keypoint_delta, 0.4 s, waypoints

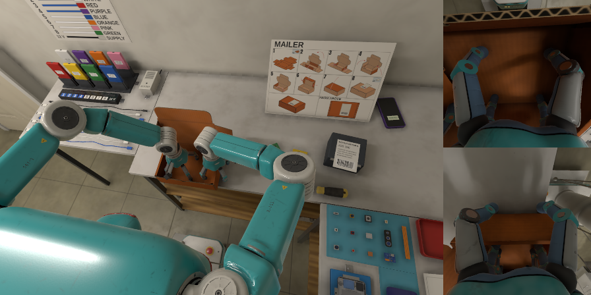R -125 853 370, -1 100 -2, -83 -2 -56, 88, tips 0 -47 123, 48 0 123, 0 54 123, -53 0 123. L -268 879 403, 0 100 0, -86 0 -52, 110, tips 0 61 123, 64 0 123, 0 -62 123, -63 0 123. Base. Camera 1653, -11 87 48, 99 13 0

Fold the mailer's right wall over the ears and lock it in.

R501501502495500495506500503t500499500i499500500m500493500r511500500 L497516497509499506486502488t500495501i492500502m500508502r508500502 B500500500
